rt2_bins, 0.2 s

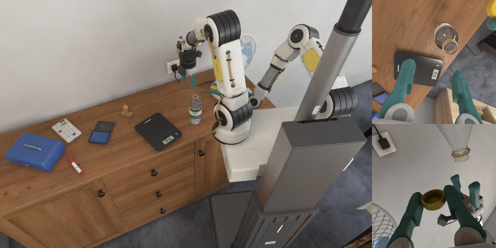R 383 177 1007, 51 86 0, -86 50 4, 27. L 384 299 1061, 0 0 -100, -83 -55 0, 50. Camera -539 383 1839, 65 -5 -76, -10 -99 -2

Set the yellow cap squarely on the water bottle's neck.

0 125 147 130 125 124 128 178 128 128 128 128 128 185 77
